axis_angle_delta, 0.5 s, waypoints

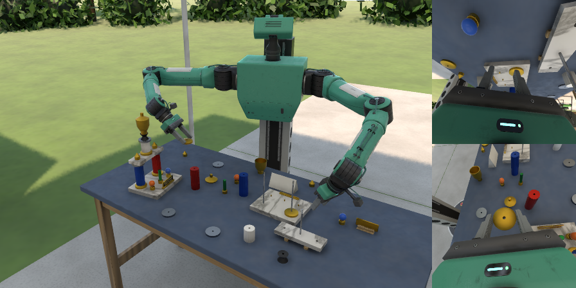R 453 -317 183, 8 74 -67, 99 -10 0, 52. L 682 308 88, -29 -39 -87, 79 -61 1, 44. Base. Camera 1886 344 869, -86 -31 -42, -33 95 -3

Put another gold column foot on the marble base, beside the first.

right position: 7.8 17.6 2.7; rotation: 0.00 0.02 1.00 14.1; gripper: 4.3
left position: -2.7 8.5 -0.6; rotation: 0.74 -0.63 -0.23 28.8
base: 0.0 0.0 0.0
